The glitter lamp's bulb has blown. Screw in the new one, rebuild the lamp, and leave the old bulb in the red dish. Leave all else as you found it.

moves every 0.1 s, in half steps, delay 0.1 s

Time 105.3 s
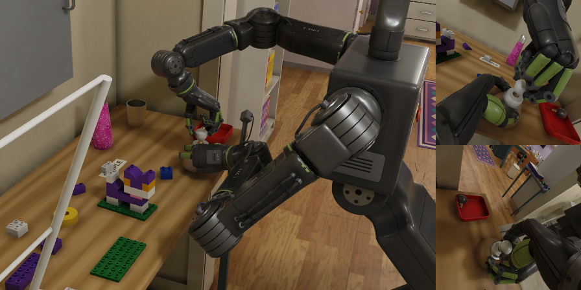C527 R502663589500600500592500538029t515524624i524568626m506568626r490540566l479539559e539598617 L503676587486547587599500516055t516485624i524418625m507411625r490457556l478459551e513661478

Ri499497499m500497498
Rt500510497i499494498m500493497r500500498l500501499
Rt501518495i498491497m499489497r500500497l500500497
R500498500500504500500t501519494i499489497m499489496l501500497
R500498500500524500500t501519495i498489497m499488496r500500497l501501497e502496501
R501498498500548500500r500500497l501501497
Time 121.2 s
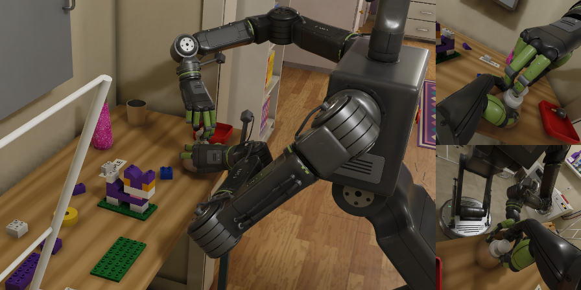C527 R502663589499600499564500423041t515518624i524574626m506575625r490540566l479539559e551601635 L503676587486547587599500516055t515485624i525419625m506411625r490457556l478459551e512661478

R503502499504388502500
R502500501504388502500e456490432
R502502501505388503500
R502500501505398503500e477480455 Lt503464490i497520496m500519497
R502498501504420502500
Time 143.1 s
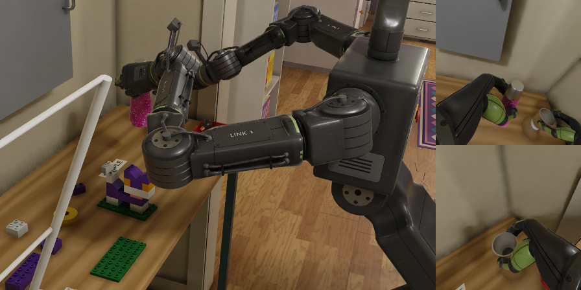C527 R474657621434572480471500596050t516514624i524579625m506579625r490543556l478541551e572603651 L463627580501563577600498500034t516476624i524429625m506426625r490457556l478458551e490617468

R502524501
R501520498
R502512496e495500497
R501506498
R501502498
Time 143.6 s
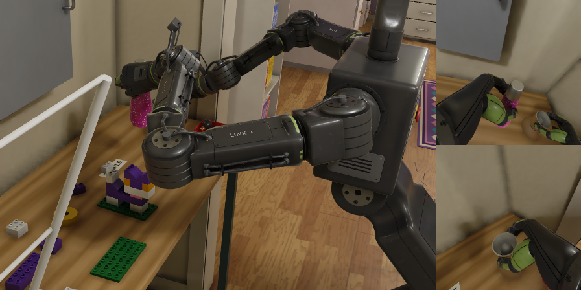C527 R473663621434572480471500596050t516514624i524579625m506579625r490543556l478541551e571605651 L463627580501563577600498500034t516476624i524429625m506426625r490457556l478458551e490617468

hold
R503500499
hold
hold
Rt501525495i498487498m500488497 L505496509
Rt500509499i499495499m500496499 L507494521
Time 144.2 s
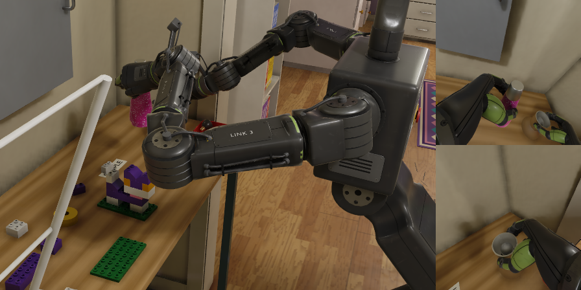C527 R473663621434572480471500596051t516514624i524579625m507579625r490543556l478541551e571606651 L463627581501563577600498500034t516476624i524429625m506426625r490457556l478458551e489617469

Rt500499500i500501500m500501500 L510494538
Rt500497500i500503500m500503500 L514494554
R506496501t500496500i500505500m500505500 L519492570501500503500e496496572
R511488501t499486499i500515500m500515500r500498504l500500503 L520490577e499492580
R521476503t499488500i500512500m500512500r500499504l500499503 L521492579e503492580
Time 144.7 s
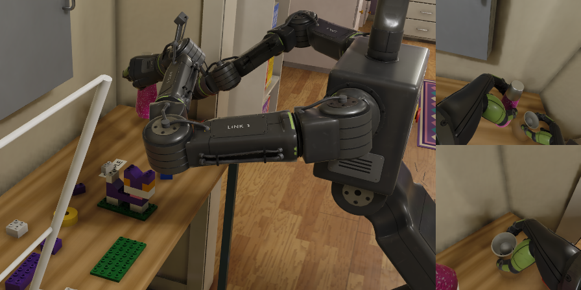C527 R474663622434572480471500596064t516507624i524586626m507586625r490542557l478541551e572605651 L467626597501563578600499500034t516476624i524429625m506426625r490457556l478458551e489616485

R534468503t499493500i500507500m500507500r500498507l501498506 L521492579499498502500e509488587
R554464499l501499504 L522492578e513490582
R572464493t500502500r500500504l500500503 L519492574e518496578
R587474482r500500502l500500502 L517496562t503467487e518496564
R593482474i499499500r500500502 L514498545501500503500e515494547
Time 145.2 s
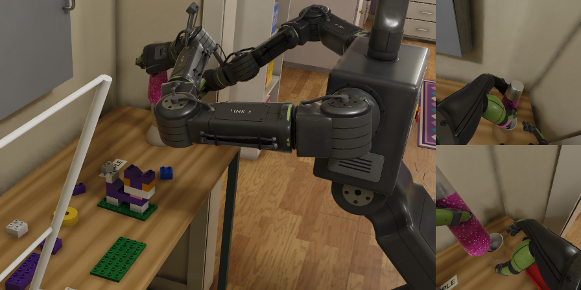C527 R490655621433572480471500596077t515501624i524593626m507593625r490541564l478540557e584602656 L472626618500564577600499500034t516476624i524429625m506426625r490457556l478458551e492614506

R588490470 L508500524
R577494471l501500501 L503500508
R556498476r500500501 L500500500
R537498484 L501498498
R518498491l500499501
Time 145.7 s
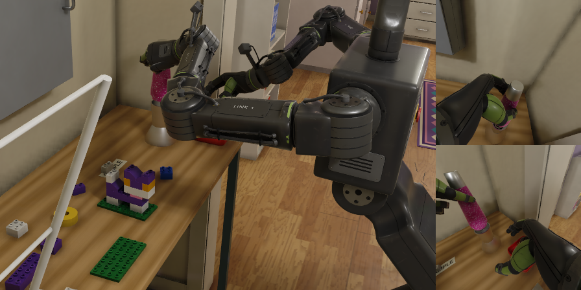C527 R508653615433572480471500596077t515501624i523593625m507593625r490541566l479540559e592603659 L473626622499564577600500500034t515476624i524429625m506425625r490457556l478458551e494614510

R506498496 L501496498
hold
hold
hold
hold
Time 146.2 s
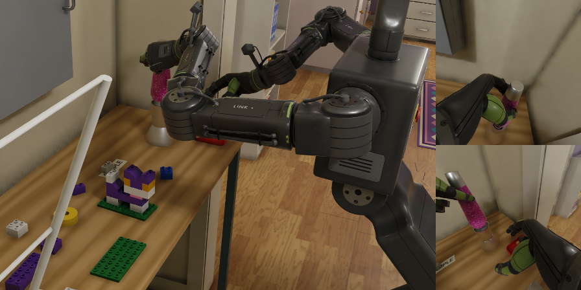C527 R509653615434572480471500596077t515501624i523593625m507593625r490541566l478539560e593603659 L473627622499564577600500501034t515476624i524429625m506425625r490457556l478458551e494614510

hold
hold
L501494494
hold
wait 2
L502500496
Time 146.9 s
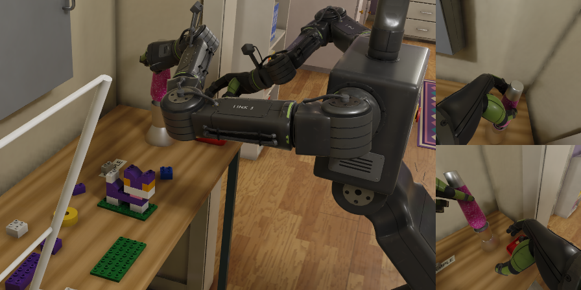C527 R509653615434572480471500596077t515501624i523593625m507593625r490541566l478539560e593603659 L473626622499564577600500501034t515476624i524429625m506425625r490457556l478458551e494614510

L503504495501500498500
L503510495
L503512495t505467488i497519495
L503516495
L502516496
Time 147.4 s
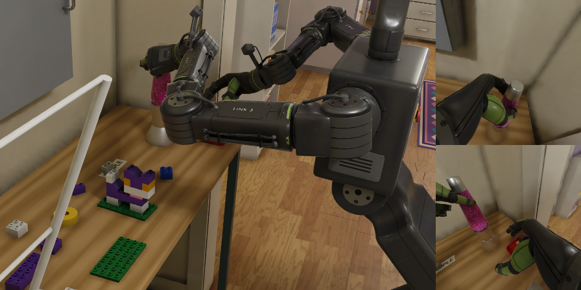C527 R509653615434572480471500596077t515501624i523593625m507593625r490541566l478539560e593603659 L473630621500563577600500501034t515476624i523429625m506426625r490457556l478458551e494617509

L502512496
L502506496
hold
hold
hold
L501498498
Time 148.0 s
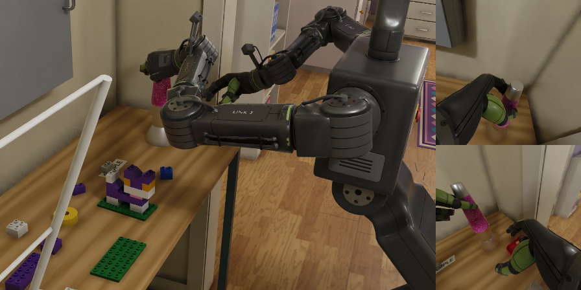C527 R509653615433572480471500596077t515501624i523593625m507593625r490541566l478539560e593603659 L473632621500563577600500501034t515476624i523429625m506426625r490457556l478458551e494618509

Lt502482496i499510498m500508498
L502498496t499500500i500501500m500501500
Lt500502500i500498500m500498500
Lt500503500i500495500m500496500
L502498496t501506500i500494500m500494500r500501502l500501501
Lt500506500r500503503l501503503
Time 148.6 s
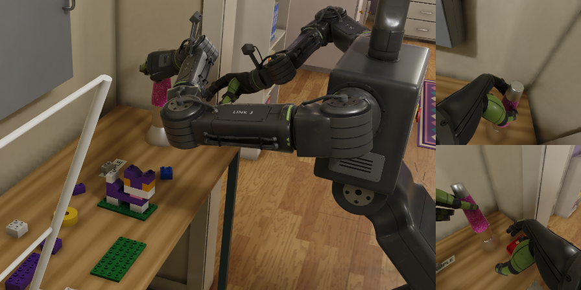C527 R509653615433572480471500596077t515501624i523593625m507593625r490541566l478539560e593603659 L473632621500563577600500501041t515480624i523425625m506423625r490457556l478458551e494618509

Lt500504500i500498500m501500500r500502506l501502505
Lt500501500m501503500r500501504
Lt500499500
L501494494t500512500i500488500m500489500r500499504l500500502
L502488487t500515500i501485500m500484500
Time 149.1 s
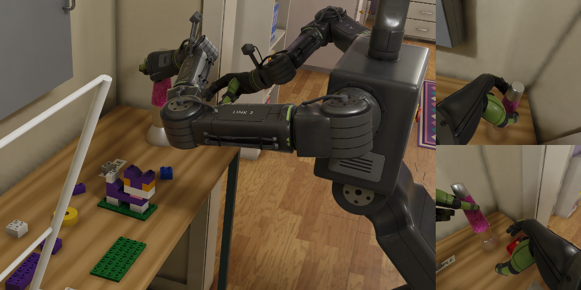C527 R509653615434572480471500596077t515501624i523593625m507593625r490541566l478539560e593603659 L473633621500563577600500501047t515485624i523422625m507422625r490459561l478461556e494618508

L501480476l500500502
L500472464r500500502e487484472
L498466450i500498500r500501501l501500502
L498464437
L495468433501500498500r500501501
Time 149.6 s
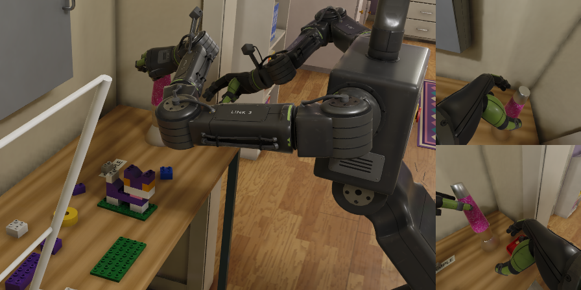C527 R509653615434572480471500596077t515501624i523593625m507593625r490541566l478539560e593603659 L473626612500563577600500501078t515500624i524407626m507407625r490459566l479461559e491616499

L492476434
L493482446e491494449
L494488462e494490466
Re498494499 L498492477
hold
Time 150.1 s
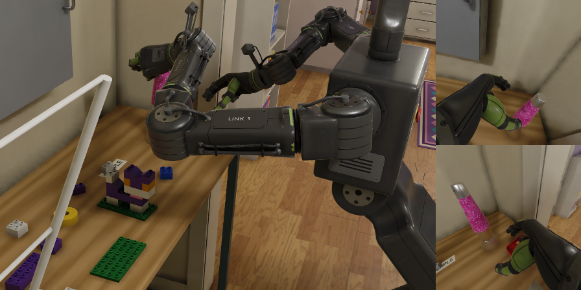C527 R509653615434572480471500596077t515501624i523593625m507593625r490541566l478539560e593603659 L471622598500563578600499501078t515500624i524407626m507406625r490460566l479461559e488614488

hold
hold
hold
hold
hold
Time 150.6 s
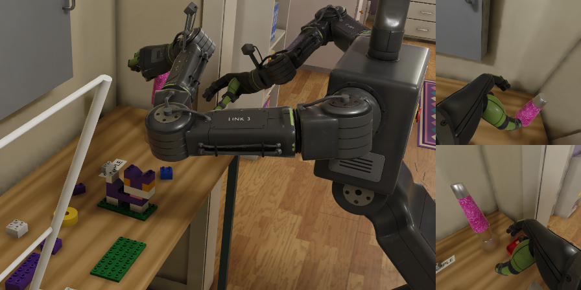C527 R509653615434572480471500596077t515501624i523593625m507593625r490541566l478539560e593602659 L471621598500563578600499501078t515500624i524407626m507406625r490460566l479461559e488614487

hold
hold
hold
hold
hold
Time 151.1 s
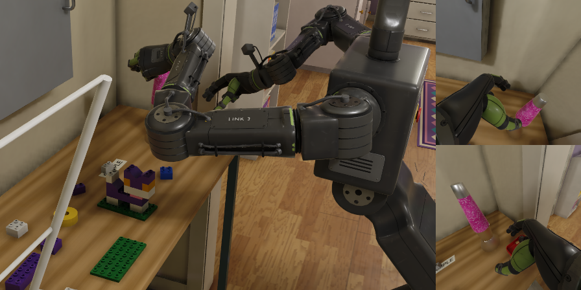C527 R509653615434572480471500596077t515501624i523593625m507593625r490541566l478539560e593602659 L471621598500563578600499501078t515500624i524407626m507406625r490460566l479461559e488614487

done
